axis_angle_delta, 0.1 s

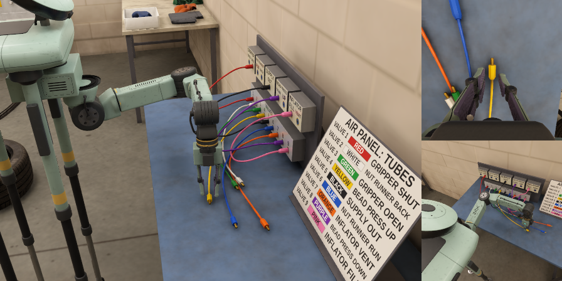R 590 -340 34, -2 -10 -99, -99 13 1, 28. Base. Camera 431 -1401 800, 14 86 -49, 98 -18 -4

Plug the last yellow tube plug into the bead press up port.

position: 0.0 0.0 -1.2; rotation: -0.84 -0.42 0.34 0.1
base: 0.0 0.0 0.0
